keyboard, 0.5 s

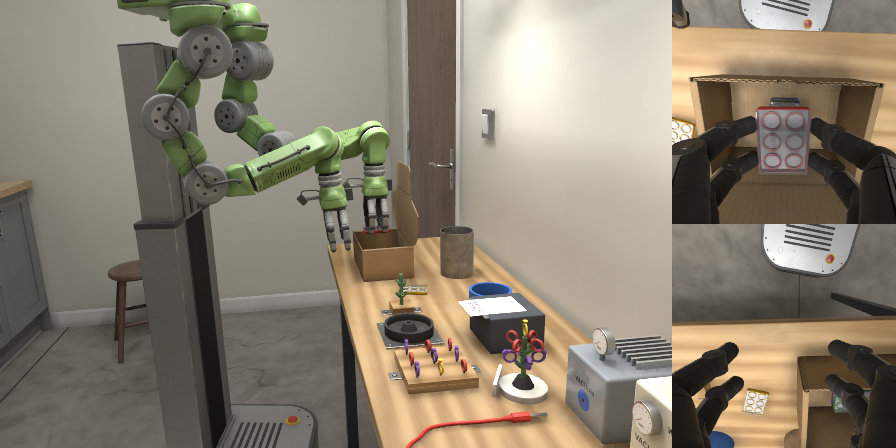R -13 385 1354, 9 100 1, -9 0 100, 82, tips 18 -49 146, 18 49 146, -18 48 147, -18 -49 147. L 95 387 1492, 0 100 0, -10 0 100, 45, tips 18 29 146, 18 -32 146, -18 -31 146, -18 30 146. Base. Camera 1315, -1 24 97, 100 5 0

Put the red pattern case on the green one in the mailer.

L> d13 f47 w3 x15
